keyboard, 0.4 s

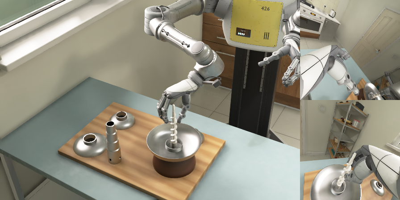R 43 861 1093, -20 93 -30, -94 -26 -20, 31, tips 15 27 134, 25 75 135, 6 75 135, -11 75 131. L 401 739 1194, -82 39 -42, -49 -8 87, 104, tips 9 10 133, 25 -112 135, 7 -113 135, -11 -113 131. Base. Camera 1086, -2 58 82, 100 4 0

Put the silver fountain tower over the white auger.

R> a30 r28 w34 l2 z7 index 0 1 0
